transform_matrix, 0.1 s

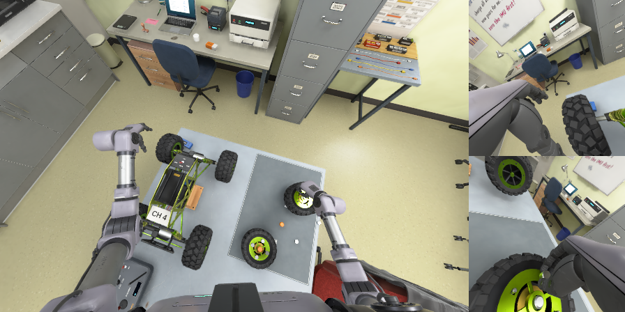R 337 -387 857, -2 0 -100, 93 37 -1, 9, tips 15 35 124, 22 59 125, 5 59 125, -12 43 56, -28 40 51. L 593 424 1073, 0 0 -100, -100 0 0, 96, tips 15 12 123, 26 -105 124, 5 -106 125, -16 -106 122, -40 -102 103. Base. Camera 216 -2 1773, 36 -1 -93, -4 -100 0
right matrix: -0.368 0.930 -0.015 0.337 0.930 0.368 0.005 -0.387 0.010 -0.013 -1.000 0.857; gripper: 0.009; thumb: 0.015 0.035 0.124; index: 0.022 0.059 0.125; middle: 0.005 0.059 0.125; ring: -0.012 0.043 0.056; little: -0.028 0.040 0.051
left matrix: 0.000 -1.000 0.000 0.593 -1.000 0.000 -0.001 0.424 0.001 0.000 -1.000 1.073; gripper: 0.096; thumb: 0.015 0.012 0.123; index: 0.026 -0.105 0.124; middle: 0.005 -0.106 0.125; ring: -0.016 -0.106 0.122; little: -0.040 -0.102 0.103
base: 0.000 0.000 0.000

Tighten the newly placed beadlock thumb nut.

right matrix: 0.042 0.999 -0.006 0.337 0.999 -0.042 0.000 -0.386 0.000 -0.006 -1.000 0.857; gripper: 0.000; thumb: 0.017 0.052 0.118; index: 0.021 0.051 0.122; middle: 0.005 0.050 0.121; ring: -0.012 0.042 0.056; little: -0.027 0.040 0.051
